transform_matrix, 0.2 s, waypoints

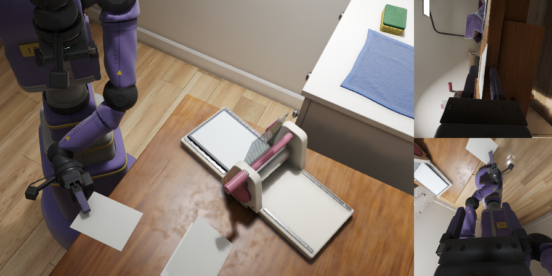R 324 50 385, 0 0 -100, 0 -100 0, 68. L 380 3 1, 97 22 0, 0 0 -100, 24. Camera 862 86 932, -54 22 -82, 29 95 6
right matrix: 1.000 0.000 -0.002 0.324 0.000 -1.000 0.000 0.050 -0.002 0.000 -1.000 0.385; gripper: 0.068
left matrix: 0.223 -0.001 0.975 0.380 -0.975 -0.001 0.223 0.003 0.000 -1.000 -0.002 0.001; gripper: 0.024

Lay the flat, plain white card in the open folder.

right matrix: 1.000 0.000 -0.002 0.324 0.000 -1.000 -0.002 0.050 -0.002 0.002 -1.000 0.384
left matrix: 0.223 -0.001 0.975 0.380 -0.975 0.000 0.223 0.004 0.000 -1.000 -0.001 0.001; gripper: 0.000
